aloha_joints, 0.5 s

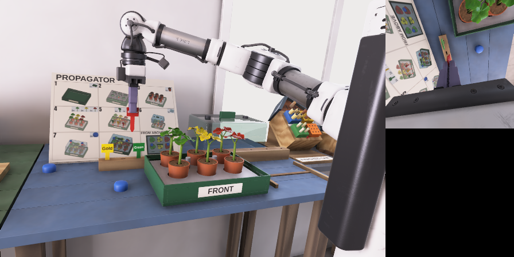R joints -6 105 -82 70 -79 103 -25, 687 404 187, -1 0 -100, -97 -23 1, 2. Torso joints 568. Base. Camera -63 356 301, 96 -17 -21, -16 -98 8
[-0.100, 1.827, -1.423, 1.220, -1.371, 1.797, -0.436, 0.02, 0.568, 0.000, 0.000, 0.000]

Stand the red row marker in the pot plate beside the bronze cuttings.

[0.197, 1.904, -1.276, 1.572, -1.213, 1.854, -0.322, 0.00, 0.567, 0.000, 0.000, 0.000]
